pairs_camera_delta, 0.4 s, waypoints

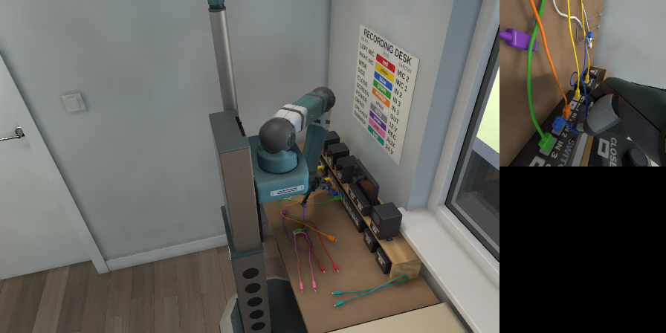R 362 86 1729, 84 28 46, -24 -57 79, 13, tips 15 27 125, 15 67 126, 6 44 75. Base. Camera 1219, -9 -79 -60

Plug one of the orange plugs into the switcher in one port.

position x=-14 y=-14 z=-10 rotation rx=-0.2 ry=-1.5 rz=-1.1 grip=+1 thumb thumb_x=-1 thumb_y=-1 thumb_z=+0 index index_x=+0 index_y=+0 index_z=+0 middle middle_x=+0 middle_y=-1 middle_z=+0 | base forward=+0 left=+0 turn_left=+0.0
